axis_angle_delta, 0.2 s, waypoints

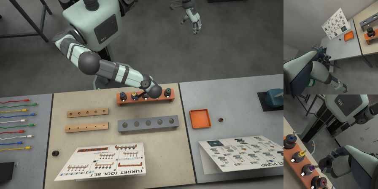R 478 -46 238, 0 0 -100, -84 54 1, 27, tips 12 18 105, 20 58 106, 5 57 105, -9 36 47. L 430 346 354, 0 0 -100, -100 0 0, 81, tips 13 10 103, 18 -89 104, 3 -89 105, -11 -90 102. Base. Camera 711 -310 1087, -24 24 -94, 71 71 0

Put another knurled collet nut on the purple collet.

right position: 0.0 0.0 -0.2; rotation: -0.07 0.34 -0.94 0.9; gripper: 1.2; thumb: 0.1 1.5 -0.3; index: -0.1 -0.8 -0.1; middle: 0.0 -0.7 -0.2; ring: 0.0 0.0 0.0
left position: 0.0 0.1 0.0; rotation: 0.46 -0.89 0.00 0.1
base: 0.0 0.0 0.0
